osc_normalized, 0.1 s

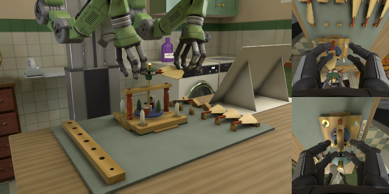R 443 -54 193, 0 26 -96, -100 0 0, 47, tips 18 -31 146, 18 32 147, -18 16 147, -18 -14 147. L 472 150 195, 7 -24 -97, 100 0 7, 40, tips 18 28 147, 18 -28 147, -18 -29 147, -18 28 146. Base. Camera 1112 -437 309, -82 52 -25, 54 84 -1

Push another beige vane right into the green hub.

[-0.001, -0.007, 0.001, 0.000, 0.000, 0.000, 0.26, 0.000, 0.000, 0.000, 0.000, 0.000, 0.000, 0.000, 0.000, 0.000, 0.000, 0.000, 0.000, -0.051, 0.017, 0.013, 0.000, 0.000, 0.000, 0.36, 0.000, 0.000, 0.000, 0.000, 0.000, 0.000, 0.000, 0.000, 0.000, 0.000, 0.000, 0.000, 0.000, 0.000, 0.000]
